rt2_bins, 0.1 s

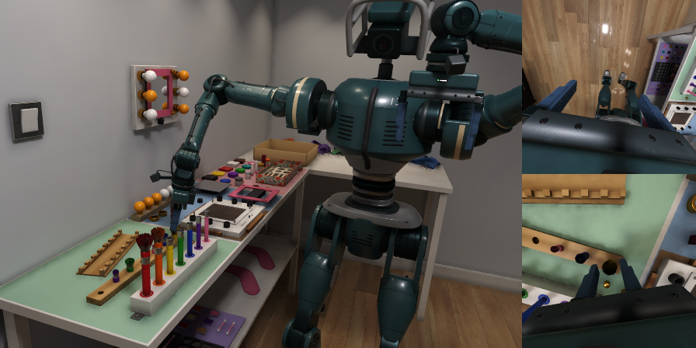R 304 -521 63, 13 -15 -98, -78 -63 -1, 38. L 379 173 438, 0 0 -100, 0 -100 0, 110. Base. Camera 1166 226 556, -85 -45 -27, -48 88 5

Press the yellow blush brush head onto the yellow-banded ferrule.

0 128 128 123 128 128 128 168 128 128 128 128 128 128 0 128 128 128
